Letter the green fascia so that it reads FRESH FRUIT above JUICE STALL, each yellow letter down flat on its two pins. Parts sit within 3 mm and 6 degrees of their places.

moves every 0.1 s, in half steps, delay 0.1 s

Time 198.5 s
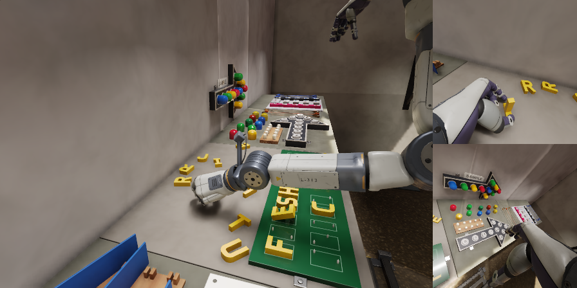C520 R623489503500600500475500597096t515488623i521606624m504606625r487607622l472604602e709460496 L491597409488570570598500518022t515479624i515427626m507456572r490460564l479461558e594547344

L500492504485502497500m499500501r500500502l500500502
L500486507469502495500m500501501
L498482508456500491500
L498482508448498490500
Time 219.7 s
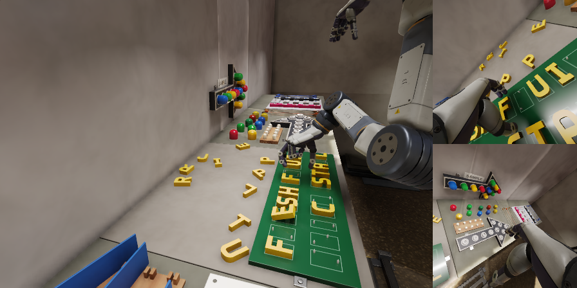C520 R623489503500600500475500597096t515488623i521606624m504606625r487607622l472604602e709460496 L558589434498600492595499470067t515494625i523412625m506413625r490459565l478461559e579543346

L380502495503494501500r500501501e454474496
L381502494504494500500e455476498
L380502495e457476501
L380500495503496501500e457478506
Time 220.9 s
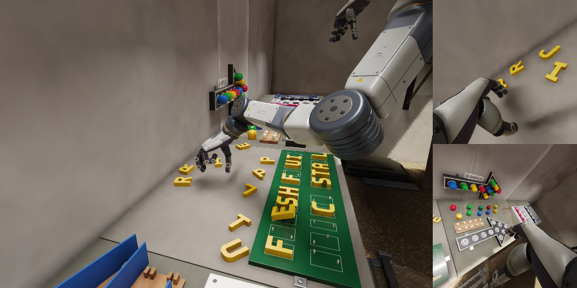C520 R623489503500600500475500597096t515488623i521606624m504606625r487607622l472604602e709460496 L489590432500600498598499480067t515494625i523412625m506413625r490460566l478461559e554531356

L396510495503496501500
L413512497503496501500e468484541
L441518497
L462518498
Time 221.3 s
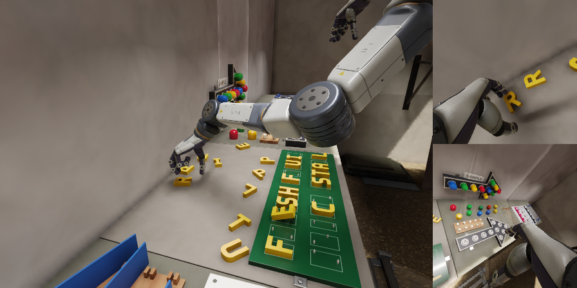C520 R623489503500600500475500597096t515488623i521606624m504606625r487607622l472604602e709460496 L472592432501600500598499482067t515494625i523412625m506413625r490460566l478461559e548528364

L486514499
hold
L500500500
hold
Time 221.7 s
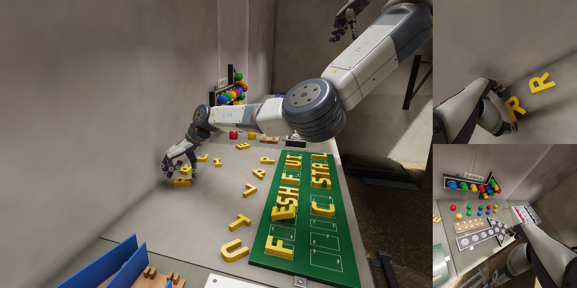C520 R623489503500600500475500597096t515488623i521606624m504606625r487607622l472604602e709460496 L469594432500600500598500482067t515494625i523412625m506413625r490460566l478461559e548529366

hold
L499512503
L500524504
L500534504
L501532502501500502500t500495500i500507500m500506500
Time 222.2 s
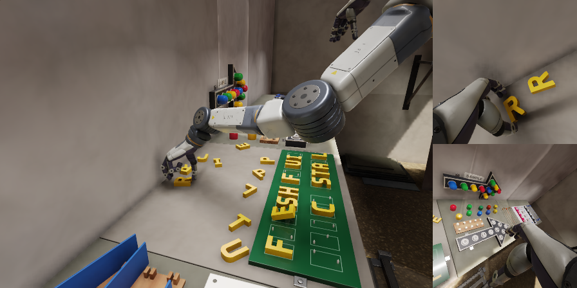C520 R623489503500600500475500597096t515488623i521606624m504606625r487607622l472604602e709460496 L469598432501600500598499482067t515494625i523412625m506413625r490460566l478461559e548530368

L500524500t500489500i500513500m500512500
L500514500t500489500
L500506500t500491500i500505500m500505500
Lt501498500i500501500m500499500
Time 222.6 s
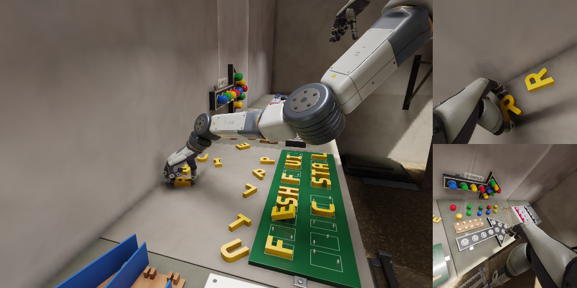C520 R623489503500600500475500597096t515488623i521606624m504606625r487607622l472604602e709460496 L469601432499600501598501482052t514489625i524421625m506422625r490460566l478461559e549531369

Lt501491499i500504500m500502499r500500498l501500499
Lt502486498i499507499m500506498r500500497l501500497
Lt501484498i499508499m500507498
L500498500t501484498i499510499m500509499r500500497
L500486500t501484498r500500497l501499498
L504468495l501499498
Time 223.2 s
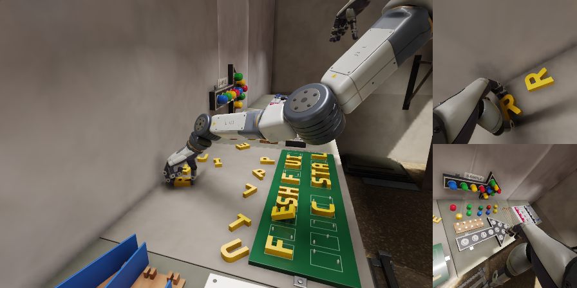C520 R623489503500600500475500597096t515488623i521606624m504606625r487607622l472604602e709460496 L469600432500600500598500482051t515487624i524421625m506422625r490460563l479461556e549531369

L512448489m500508498r500500497l500499498
L532446468500502500500
L558456444500506500500t501483498r500500497l500500498
L581474424499510498500
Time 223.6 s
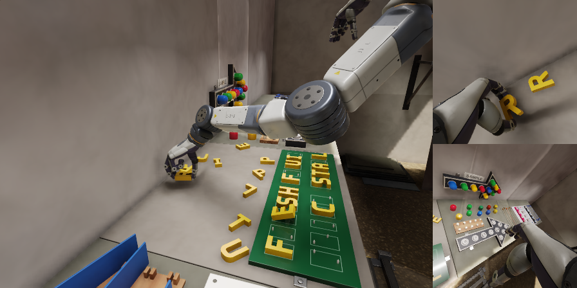C520 R623490503500600500475500597096t515488623i521606624m504606625r487607622l472604602e709460496 L474591427499600500598501481050t515488624i524421625m506423625r491460559l479460554e550528357

L588488415499510498500r499499498l500499498
L588494415501510497500
L588498413501510497500e569478399
L588498415501510497500r500499499l500499499e573472403
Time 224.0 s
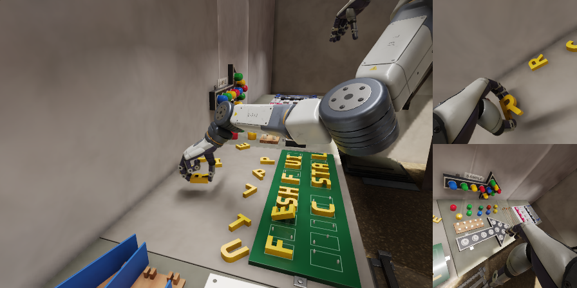C520 R623489503500600500475500597096t515488623i521606624m504606625r487607622l472604602e709460496 L491589411500600501597500474050t515488624i524421625m506423625r490459557l478459552e562525336

L588500415500510500500e577470410
L588500415500510500500e587472418
L589500414499510498500r500498499e609486429
L588498415501510497500e631504446
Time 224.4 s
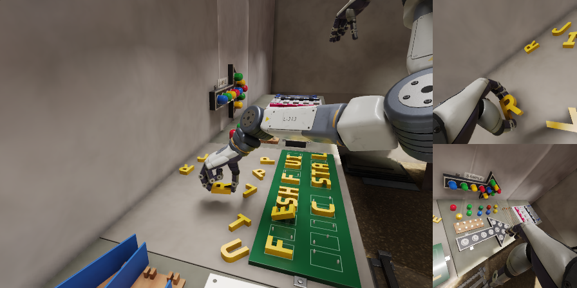C520 R623489503500600500475500597096t515488623i521606624m504606625r487607622l472604602e709460496 L506589396500600500595500469050t515488624i524421625m506423625r490459557l478458551e578520320

L589500414501510497500e646512461
L589502414500510500500e645502468
L590504416500510500500e625472465
L582508421499510498500e597448463
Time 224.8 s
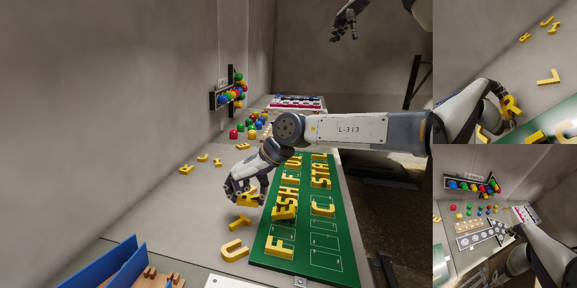C520 R623489503500600500475500597096t515488623i521606624m504606625r487607622l472604602e709460496 L525589378501600501592500462050t515488624i524421625m506423625r490457556l478458551e605520313

L570512430501510497500
L553518447
L536522466500504500500
L520518482500502500500
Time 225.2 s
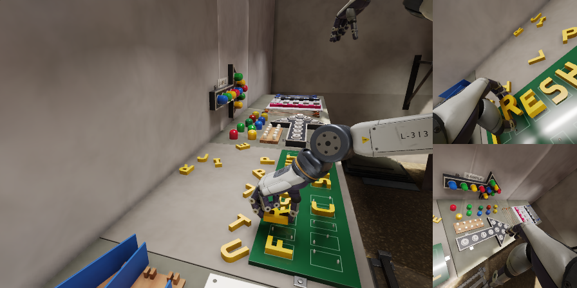C520 R623489503500600500475500597096t515488623i521606624m504606625r487607622l472604602e709460496 L535591367501600501591499458050t515488624i524421625m506423625r490457556l478458551e616511308

hold
hold
hold
L498506501
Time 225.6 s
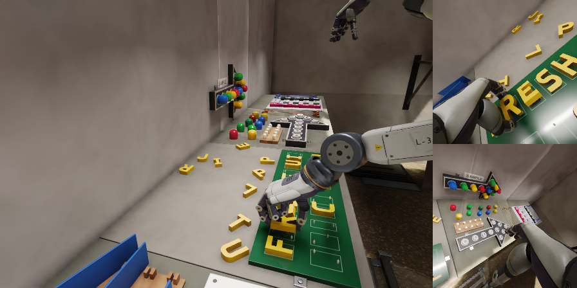C520 R623489503500600500475500597096t515488623i521606624m504606625r487607622l472604602e709460496 L537593365501600501590499457050t515488624i524421625m506423625r490457556l478458551e617511308

L497512499
L497516499
L497512499
L500512500
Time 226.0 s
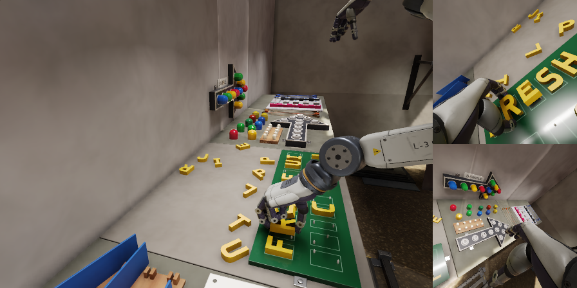C520 R623489503500600500475500597096t515488623i521606624m504606625r487607622l472604602e709460496 L536595365501600501590499457050t515488624i524421625m506423625r490457556l478458551e616512308

L500510500
L500512500
L500512500
L500516500
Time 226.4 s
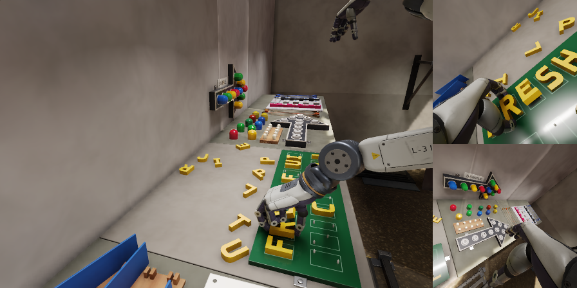C520 R623489503500600500475500597096t515488623i521606624m504606625r487607622l472604602e709460496 L536597365501600501590499457050t515488624i524421625m506423625r490457556l478458551e616513309

L500516500
L500514500
hold
hold
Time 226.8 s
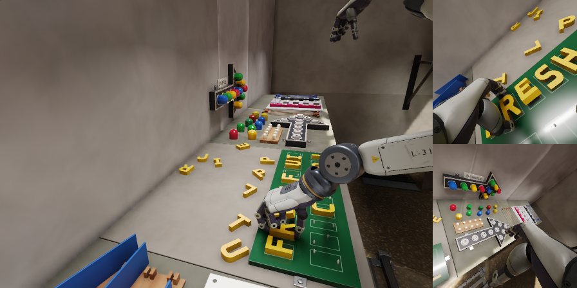C520 R623489503500600500475500597096t515488623i521606624m504606625r487607622l472604602e709460496 L536598365501600501590500457050t515488624i524422625m506424625r490457556l478458551e616514309

hold
L502508499t501491500i500504500m500503500
L502504499t500499500i500499500m500500501
Lt500502500i500498500m500498500
L500504500t500504500i500496500m500496500
L500502500t500505500i500494500m500492500r500501502l500501501
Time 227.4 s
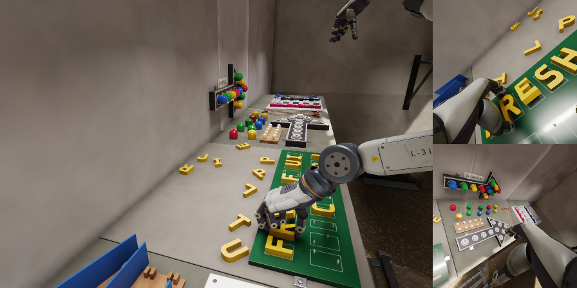C520 R623489503500600500475500597096t515488623i521606624m504606625r487607622l472604602e709460496 L536598365501600501590499457055t515491624i524420625m506422625r490457556l478458551e616514309

L502498499i500493500m500491500r500503503l500500503
L500488500t500501500i500494500m500491500r500502506l500501504
L498478501500502500500t500493500i500506500m500505500r500501509l501502508
L496462509500510500500t500487500i500512500m500511500r500500507e494482490
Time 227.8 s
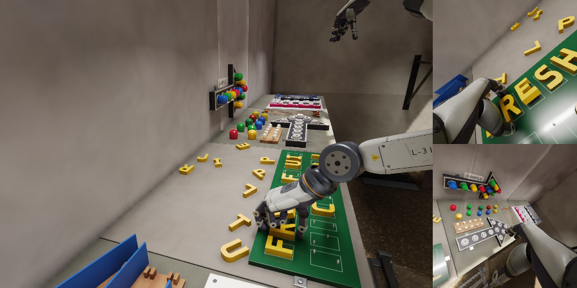C520 R623489503500600500475500597096t515488623i521606624m504606625r487607622l472604602e709460496 L536596365501600501590499457063t515493624i524414625m506414625r490460562l478460556e616512309

L496454521500522500500t500488500i500512500m500512500e493486492
L493460541500542500500t500489500i500512500m500512500e471492494
L489474557500558500500t500490500i500511500m500511500e441492494
L486492568500568500500t500491500i500505500m500504500e415492496
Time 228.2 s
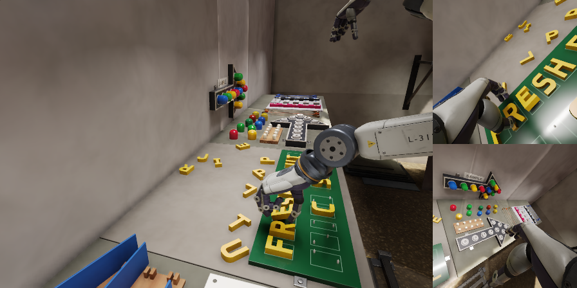C520 R623489503500600500475500597096t515488623i521606624m504606625r487607622l472604602e709460496 L535589374501600500574499432029t515476625i524432626m506432625r490459566l479461560e611510307

L482500570500572500500t500497500i500504500m500505500e406498505
L483502572500572500500t500499500i500501500m500500501e414518519
L485502571500572500500t501497499i500504500m500503500r500500499l500500499e429542533
L487500570500572500500t500499500i500501500m500501500r500501500e442562547
